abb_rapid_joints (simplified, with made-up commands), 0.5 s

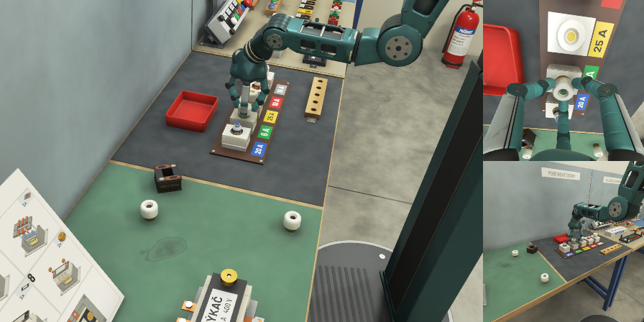R joints 18 6 83 -14 -51 -157, 456 -142 73, 1 0 -100, -82 58 0, 33, tips 0 -25 153, 21 12 153, -21 12 153. Torso joints 827. Base. Camera 489 932 749, -3 -78 -62, -100 -3 8
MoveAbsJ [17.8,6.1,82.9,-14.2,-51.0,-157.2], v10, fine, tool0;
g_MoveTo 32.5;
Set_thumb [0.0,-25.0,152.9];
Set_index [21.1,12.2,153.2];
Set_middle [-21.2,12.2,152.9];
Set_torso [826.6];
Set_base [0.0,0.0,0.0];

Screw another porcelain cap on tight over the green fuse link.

MoveAbsJ [11.1,14.2,71.8,-39.3,-77.5,-98.3], v300, fine, tool0;
g_MoveTo 14.5;
Set_thumb [0.0,-14.1,148.1];
Set_index [7.6,3.9,146.2];
Set_middle [-7.1,4.6,146.6];
Set_base [0.2,0.0,0.0];
